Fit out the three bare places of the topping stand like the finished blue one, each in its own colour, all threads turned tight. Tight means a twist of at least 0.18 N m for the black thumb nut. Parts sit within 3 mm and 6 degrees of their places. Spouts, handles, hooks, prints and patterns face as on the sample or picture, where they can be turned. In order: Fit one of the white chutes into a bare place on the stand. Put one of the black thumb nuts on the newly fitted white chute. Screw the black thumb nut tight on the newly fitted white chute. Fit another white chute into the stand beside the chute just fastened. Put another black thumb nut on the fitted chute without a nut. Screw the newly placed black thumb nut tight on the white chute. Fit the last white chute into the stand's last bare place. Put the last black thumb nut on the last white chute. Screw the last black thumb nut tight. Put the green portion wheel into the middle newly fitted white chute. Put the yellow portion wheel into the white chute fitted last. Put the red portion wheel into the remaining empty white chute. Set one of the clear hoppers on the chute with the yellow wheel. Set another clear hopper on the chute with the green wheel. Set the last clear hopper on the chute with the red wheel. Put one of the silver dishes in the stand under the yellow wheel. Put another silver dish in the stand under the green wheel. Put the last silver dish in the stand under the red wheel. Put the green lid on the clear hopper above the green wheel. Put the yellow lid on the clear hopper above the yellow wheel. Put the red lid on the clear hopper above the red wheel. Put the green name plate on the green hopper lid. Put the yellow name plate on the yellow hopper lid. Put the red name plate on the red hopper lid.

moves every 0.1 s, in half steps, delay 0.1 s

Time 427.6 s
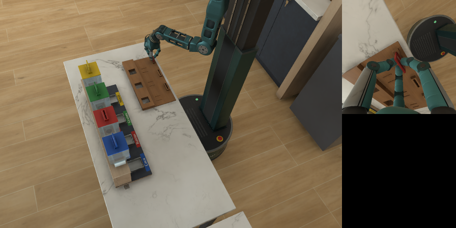C556 R490826571500600500580500439007t500489653i511507654m490506654e562758530

Rt500506499
Rt500505497i489494495m509495496
Rt500513491i477487485m520488487
Rt500522484i467481474m529483477
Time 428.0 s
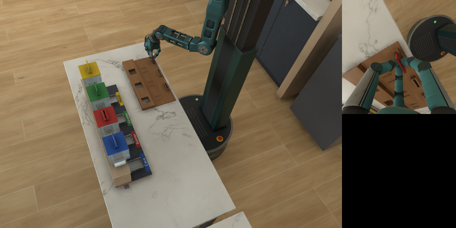C556 R490826571500600500580500439004t500492653i511507653m492505652e562758530

Rt500524483i465480470m529483475
Ri466481472
hold
hold
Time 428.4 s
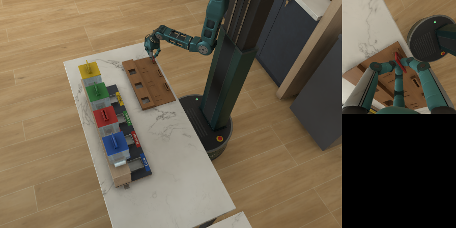C556 R490826571500600500580500439000t500494651i511506653m494503651e562758530

R500486500
R500472500
R500468500
R500472500
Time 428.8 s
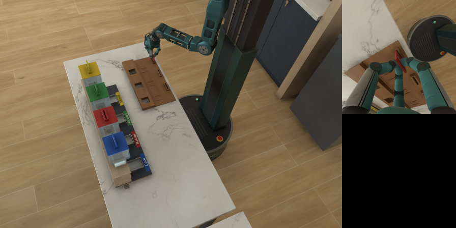C556 R490821571500600500580500439000t500494651i511506653m494503651e562758530

R500484500
R500494500
hold
hold
B501500500
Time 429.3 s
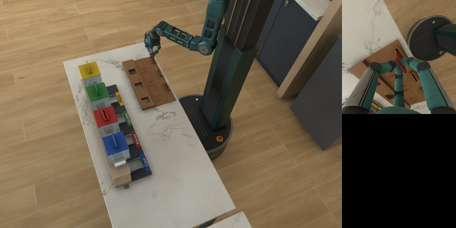C556 R490819571500600500580500439000t500494651i511506653m494503651e562758530

B510500500
B525500500
B539500500
B544500500
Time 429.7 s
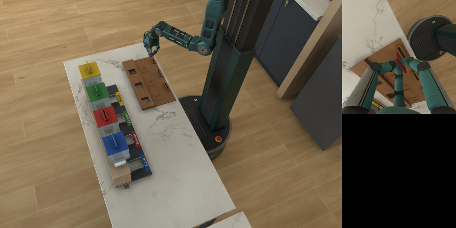C556 R482819568499600499580500439000t500494651i511506653m494503651e554758527

B539500500
B525500500
hold
hold
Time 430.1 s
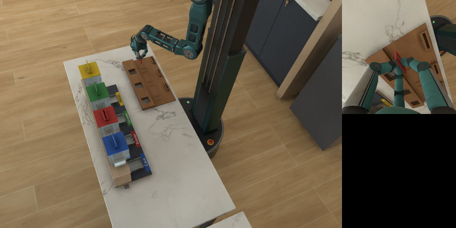C556 R469820563501600500580499439000t500494651i511506653m494503651e543758522

hold
hold
hold
hold
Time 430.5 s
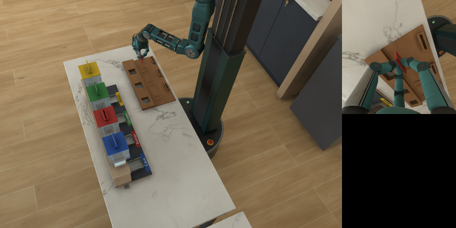C556 R471819563500600500580500439000t500494651i511506653m494503651e544758522

hold
hold
R500488484500498500500
R492476462500496500500
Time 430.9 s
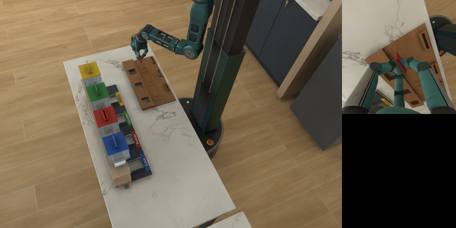C556 R471819563500600500580500440000t500494651i511506653m494503651e544758522

R487462436500492500500
R483452418500490500500
R485444410500490498500
R485440408498490498500
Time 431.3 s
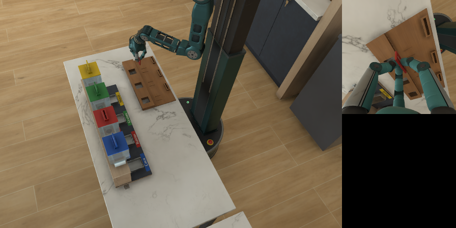C556 R468810549500600500583500444000t500494651i511506653m494503651e547758522

R483440406498488500500
R481442404498488500500
R481442404498488498500
R479442404498488498500
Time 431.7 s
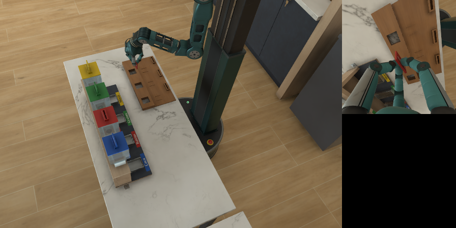C556 R464796526500600500588500453000t500494651i511506653m494503651e542758522

R481442404498488498500
R481442404498488498500
R481440404500488498500
R481442406500490498500
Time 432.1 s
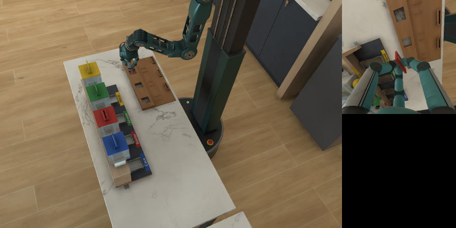C556 R461785508501600500591499459000t500494651i511506653m494503651e531757518

R481442406498490498500
R483442404498488498500
R483442406498488498500
R483440406498488500500
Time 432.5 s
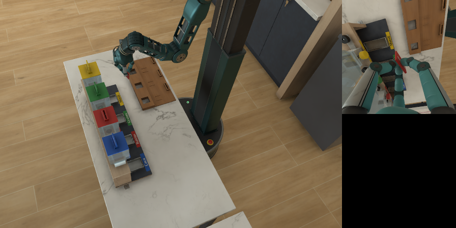C556 R457773487502600500594498467000t500494651i511506653m494503651e517753506

R481440406500488500500
R481442404500488500500
R481442404498490498500
R483442404498490498500
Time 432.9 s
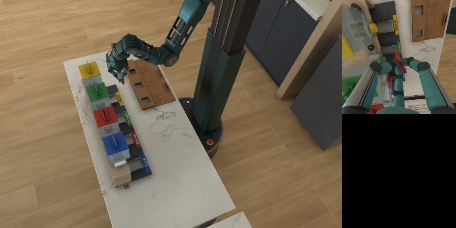C556 R453759464503600500597497476000t500494651i511506653m494503651e507744492

R483442406498490500500
R483444404
R481446402500504500500
R481448402500516500500
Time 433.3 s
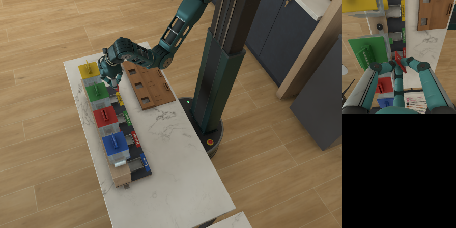C556 R449747444503600500598497479000t500494651i511506653m494503651e500731477

R481454400500530500500
R481462400500540500500
R483478410500542500500
R487496426500538500500
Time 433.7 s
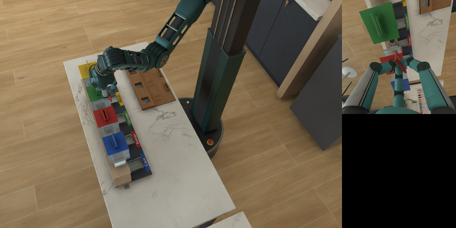C556 R446739425504600500591497458000t500494651i511506653m494503651e496710461

R490516452500532500500
R494530474500526500500
R496532490500516500500
R498524498
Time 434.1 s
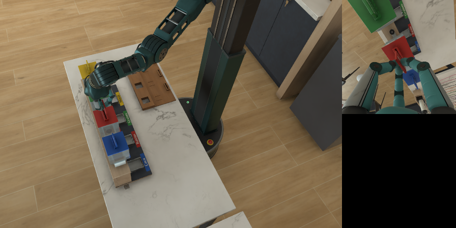C556 R444743416504600500579497439000t500494651i511506653m494503651e494698457

R500514500
hold
hold
hold
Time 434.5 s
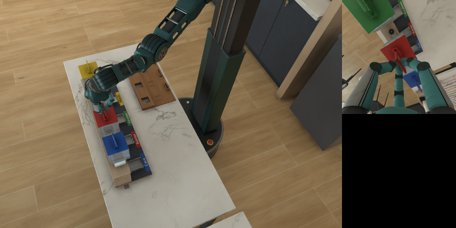C556 R444745416504600500579497439000t500494651i511506653m494503651e495699457

R498508500498500498500
R496514500496500496500
R496512502
R498506502
hold
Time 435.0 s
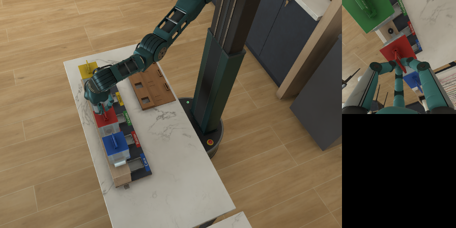C556 R443747416506600498579494439000t500494651i511506653m494503651e494699458

hold
hold
R500502500500498500500
R498504498
R498506498
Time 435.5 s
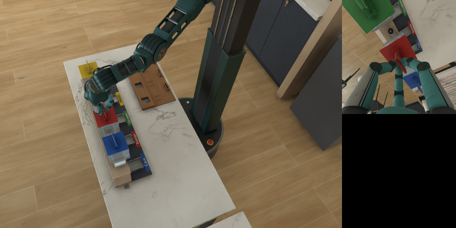C556 R443748415506600498579494439000t500494651i511506653m494503651e494699458

R500508500
R502514502
R502518500
R502512500
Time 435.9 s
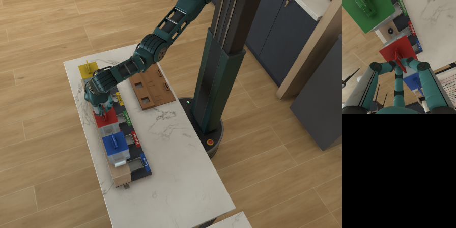C556 R443750415506600498579494439000t500494651i511506653m494503651e494700458

hold
R500500500
hold
hold
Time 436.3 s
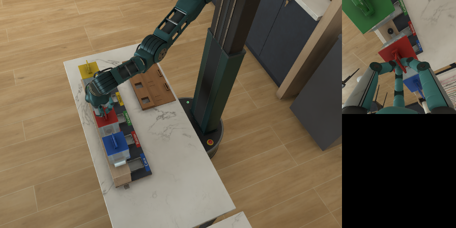C556 R444751415506600498579494439000t500494651i511506653m494503651e494700458

Rt500522485i467481473
Rt500514490i475486481m520489484
Rt500498498i493496494m502499496
Rt500486501i506504499m489506501
Rt500485502i508505500m486508502
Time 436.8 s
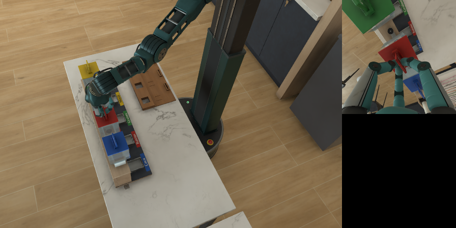C556 R444751415506600498579494439005t500490650i512507652m493504649e494700458

Rt500485503i509505501m485508504
Rt500494501i505503501m492505502
Rt500499500i501501500m498501500
Rt500502500m501499500
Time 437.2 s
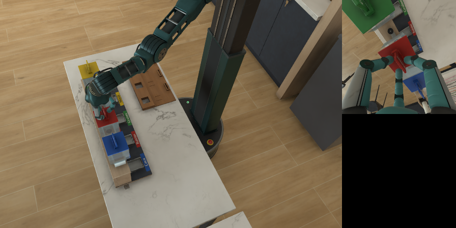C556 R444751415506600498579494439029t500477653i519511652m480512653e494700458

hold
hold
hold
hold
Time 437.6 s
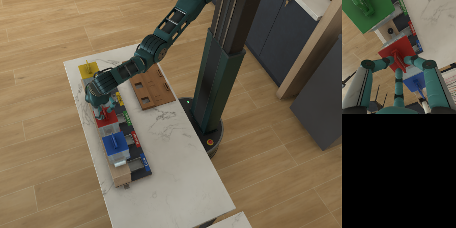C556 R444751415506600498579494439027t500479653i519511652m481511653e494700458

R500498500t500494500i504503500m496503500
R500496500
hold
hold
hold
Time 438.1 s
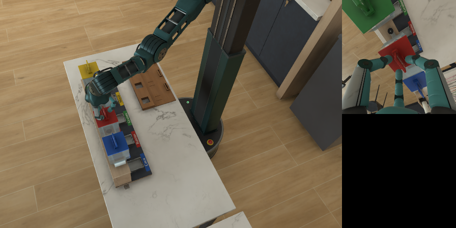C556 R444751415506600498579494439037t500473653i523513652m477513653e494700458

hold
R500494500
R500480500e498482500
R500464500e498466500
R500456502e498458502
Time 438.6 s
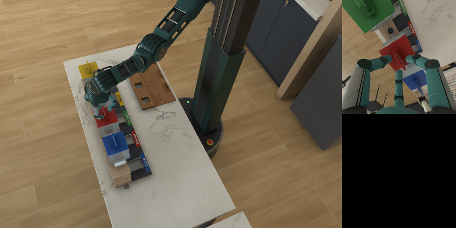C556 R443745415506600498579494439037t500473653i523513652m477513653e494696458

R500460502e500458502
R500472502e500466502
R500490500e500486500
R500500500500500498500
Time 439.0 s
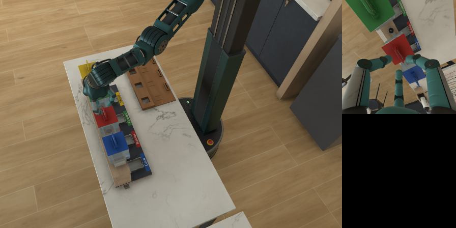C556 R444741416506600498579494439037t500473653i523513652m477513653e494690458

hold
hold
hold
B502500500
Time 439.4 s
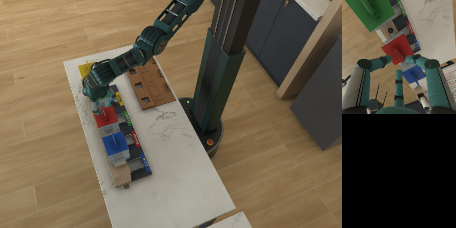C556 R443741415506600498579494439037t500473653i523513652m477513653e494690458

B512500500
B527500500
B542500500
B551500499
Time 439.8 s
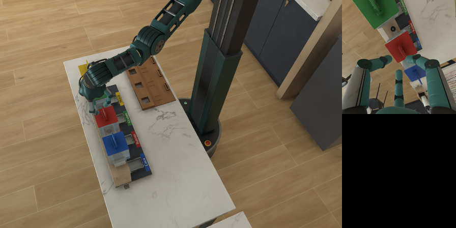C556 R433740411506600498579494439037t500473653i523513652m477513653e485690454

B552500499
B546500500
B533500500
B516500500
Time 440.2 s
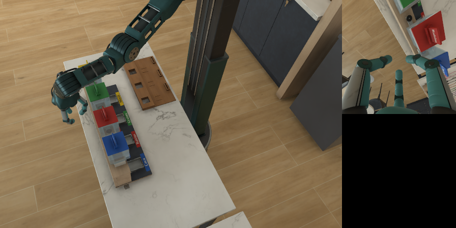C556 R414742403507600498579493439037t500473653i523513652m477513653e467690446

hold
hold
R506496502
hold
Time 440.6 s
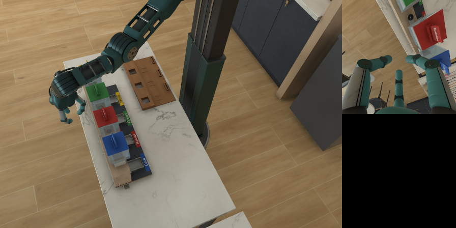C556 R417740404506600498579494439037t500473653i523513652m477513653e466690446

hold
hold
hold
hold
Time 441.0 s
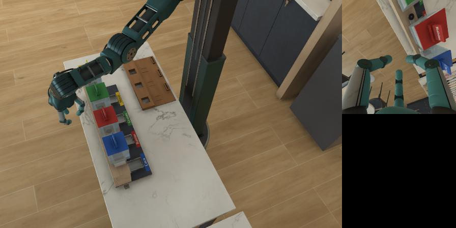C556 R415741404507600498579494439037t500473653i523513652m477513653e466690446

hold
hold
R502500500498494504500
R510498504498488508500
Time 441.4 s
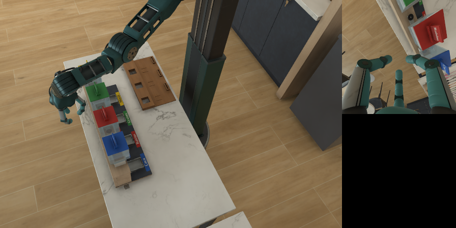C556 R416740404504600497581495442037t500473653i523513652m477513653e467692446

R524496508496482512500
R532490512494474518500
R542490518492464524500
R548488520494458528500
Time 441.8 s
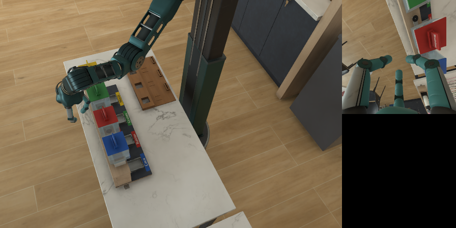C556 R423739407491599492592505460037t500473653i523513652m477513653e475710452

R552488523496456532500
R554486523498454536500
R554488523500454538500
R556490523502454538500
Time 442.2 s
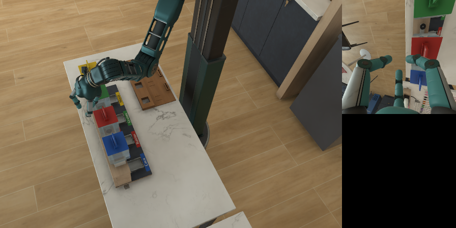C556 R434736411469594484595530492037t500473653i523513652m477513653e490728462

R554496523504456538500
R550502520506458538500
R546514518510462538500
R542526516512464538500
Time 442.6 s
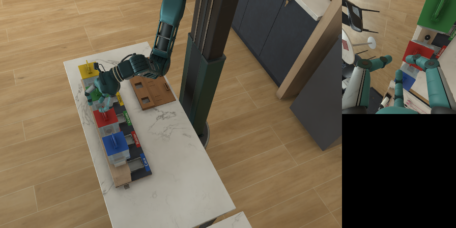C556 R443736415452585477583552519037t500473653i523513652m477513653e503741477

R542536516514462540500
R542538516516462542500
R544540518518464542500
R542540516520466544500
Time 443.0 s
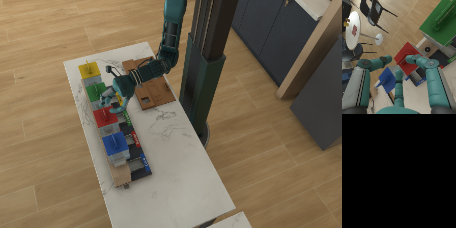C556 R453745419433568470551571548037t500473653i523513652m477513653e513748499

R540542516522468546500
R540544514524470546500
R536548514526474546500
R532550512526476546500
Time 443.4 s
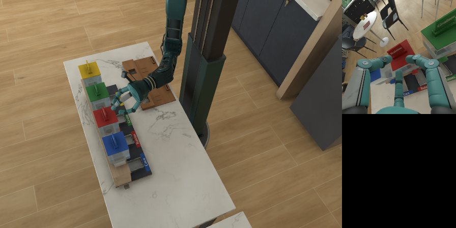C556 R459752422421550466518573566037t500473653i523513652m477513653e517748518

R522552508528478546500
R514558506530482548500
R508562504528486546500
R504568502526488542500
